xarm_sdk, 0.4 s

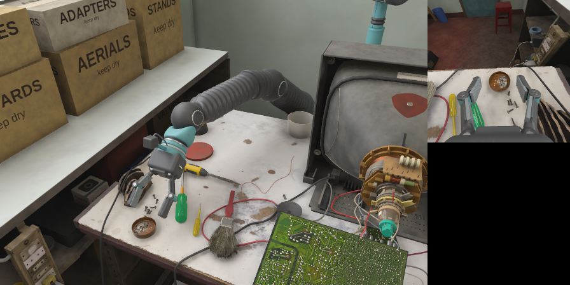R 797 520 50, 60 60 -53, 71 -71 0, 70. Camera 816 1110 591, -24 -80 -55, -95 32 -4
arm.set_servo_cartesian([796.5, 520.3, 49.6, -179.8, -57.9, 44.9])
arm.set_gripper_position(616)

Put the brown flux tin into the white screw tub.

arm.set_servo_cartesian([809.5, 531.5, 24.0, -179.8, -57.9, 44.9])
